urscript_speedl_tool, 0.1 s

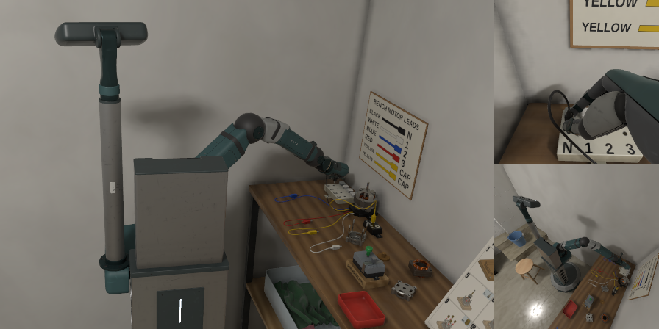R 418 877 1916, 4 76 65, 100 -4 -2, 0, tips 15 37 125, 16 58 126, 6 45 63. Base. Camera 943, 3 40 91, 100 -7 0

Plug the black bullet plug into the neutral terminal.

speedl(in_tool([-0.014, 0.006, 0.004, 0.00, 0.00, 0.00]), a=5)
rq_move(255)
set_thumb([0.000, 0.000, 0.000])
set_index([0.000, 0.000, 0.000])
set_middle([0.000, 0.000, 0.000])
set_base([0.000, 0.000, 0.00])
